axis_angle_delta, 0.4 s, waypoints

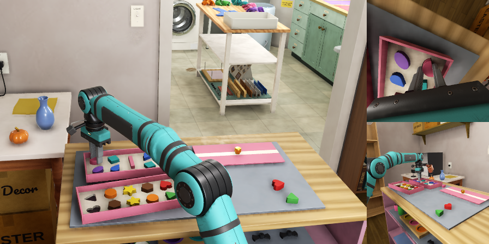R 793 555 44, 0 0 -100, 72 70 0, 24. Base. Camera -559 338 852, 90 -5 -44, -4 -100 4

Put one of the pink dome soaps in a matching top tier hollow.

position: 0.0 0.0 -0.4; rotation: 0.25 -0.60 0.76 0.1; gripper: 1.5
base: 0.0 0.0 0.0
